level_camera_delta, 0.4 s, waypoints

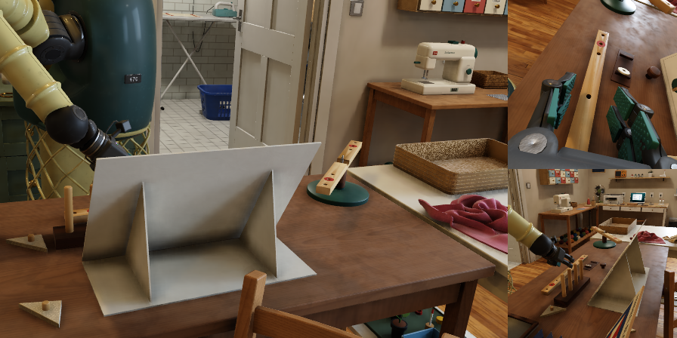R -211 490 1239, 68 64 34, 45 0 -89, 57. Camera 567, 3 33 94, 100 -8 0

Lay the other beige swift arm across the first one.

R500544500500501500500
